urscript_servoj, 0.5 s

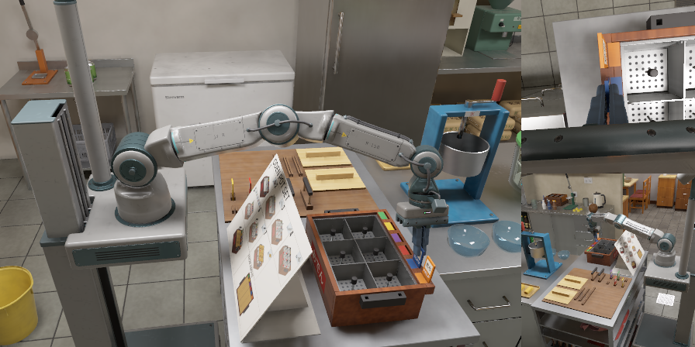R joints 6 70 -35 38 18 71 68, 741 -272 153, 0 -30 -96, -100 2 -1, 3. Torso joints 605. Base. Camera 228 -1004 859, 13 84 -52, 99 -15 1
servoj([0.1096, 1.2189, -0.6164, 0.6704, 0.3065, 1.2321, 1.1801])
rq_move(248)
set_torso([0.605])
set_base([0.000, 0.000, 0.0000])

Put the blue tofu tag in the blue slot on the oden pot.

servoj([0.1094, 1.2184, -0.6164, 0.6704, 0.3061, 1.2333, 1.1802])
rq_move(191)
set_base([0.000, 0.000, -0.0001])
